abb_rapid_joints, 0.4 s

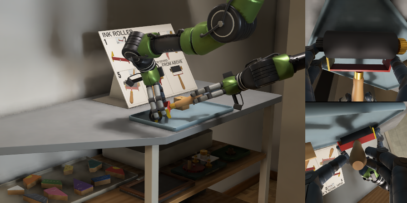R joints -48 -11 84 -69 -51 -1, 472 60 79, 74 56 -36, -50 83 26, 32, tips 0 -25 145, 12 24 147, -12 24 147. L joints 2 20 60 46 -75 118, 558 137 43, -25 -20 -95, 55 -83 3, 109, tips 0 67 146, 12 -66 147, -12 -52 147. Torso joints 747. Base. Camera -484 1368 473, 64 -73 -25, -75 -66 1
T_ROB_R: MoveAbsJ [-48.4,-10.6,83.9,-69.4,-51.4,-1.0], vmax, fine, tool0;
T_ROB_R: g_MoveTo 31.5;
T_ROB_R: Set_thumb [0.0,-25.1,145.2];
T_ROB_R: Set_index [11.5,23.6,146.6];
T_ROB_R: Set_middle [-11.5,23.6,146.5];
T_ROB_L: MoveAbsJ [2.3,19.8,60.3,46.0,-75.2,117.7], vmax, fine, tool0;
T_ROB_L: g_MoveTo 109.4;
T_ROB_L: Set_thumb [0.0,67.3,146.0];
T_ROB_L: Set_index [11.5,-65.9,147.3];
T_ROB_L: Set_middle [-11.5,-52.4,147.3];
Set_torso [747.3];
Set_base [0.0,0.0,0.0];

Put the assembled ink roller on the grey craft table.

T_ROB_R: MoveAbsJ [-47.1,-9.6,71.7,-124.7,-51.4,0.4], vmax, fine, tool0;
T_ROB_R: g_MoveTo 31.6;
T_ROB_R: Set_thumb [0.0,-24.8,145.2];
T_ROB_R: Set_middle [-11.5,23.7,146.5];
T_ROB_L: MoveAbsJ [2.4,19.8,60.5,46.1,-75.4,117.7], vmax, fine, tool0;
T_ROB_L: g_MoveTo 94.8;
T_ROB_L: Set_thumb [0.0,44.2,149.7];
T_ROB_L: Set_index [11.5,-46.8,150.4];
T_ROB_L: Set_middle [-11.5,-30.3,146.9];
Set_base [0.0,0.1,0.0];
